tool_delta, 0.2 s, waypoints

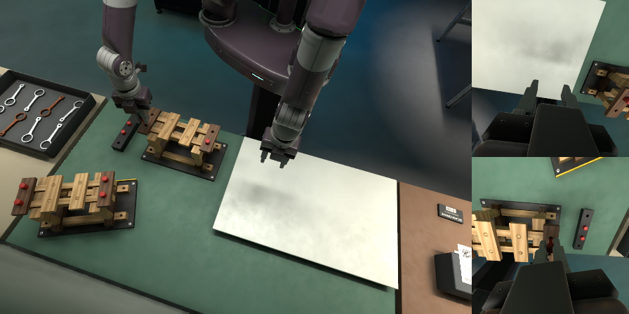R -269 652 485, 0 100 0, -100 0 4, 15. L 146 641 337, 0 100 0, -96 0 29, 48. Base. Camera 819, 5 88 47, 100 -5 0

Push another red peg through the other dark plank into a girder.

R500500509500500500495 L500500500 B500500500
